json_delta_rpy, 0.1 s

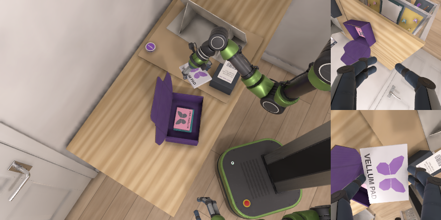R 378 -503 1014, 2 -4 -100, -97 -24 -1, 90, tips 0 -52 145, 12 54 147, -12 55 146. L 534 56 1020, 25 -71 -66, 53 67 -52, 40, tips 0 29 146, 12 -28 146, -12 -28 146. Base. Camera 657 26 2144, -8 -32 -94, -97 26 0

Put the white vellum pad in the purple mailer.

{"right": {"position": {"x": 4.8, "y": 20.6, "z": -0.4}, "rotation": {"roll": -0.2, "pitch": -0.6, "yaw": 6.6}, "grip": 0.60}, "left": {"grip": 0.32}}
